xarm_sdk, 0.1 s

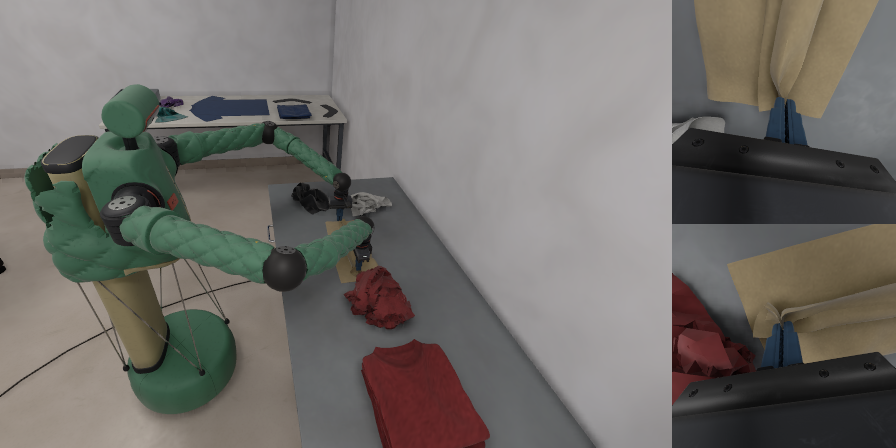R 859 -207 837, 0 0 -100, -1 100 0, 2. L 857 154 839, 0 0 -100, -100 6 0, 2. Base. Camera 492 -1208 1814, 20 79 -58, 98 -21 5
right.set_servo_cartesian([858.7, -207.0, 837.2, 180.0, 0.1, -179.7])
right.set_gripper_position(16)
left.set_servo_cartesian([856.9, 153.9, 838.7, -179.9, 0.2, -93.7])
left.set_gripper_position(14)
base.move(0.0, 0.0, 0.0)

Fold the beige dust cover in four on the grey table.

right.set_servo_cartesian([854.8, -206.6, 819.6, 180.0, 0.0, -179.7])
right.set_gripper_position(279)
left.set_servo_cartesian([853.4, 153.4, 821.2, -179.9, 0.2, -93.7])
left.set_gripper_position(323)
base.move(-0.1, 0.0, 0.0)
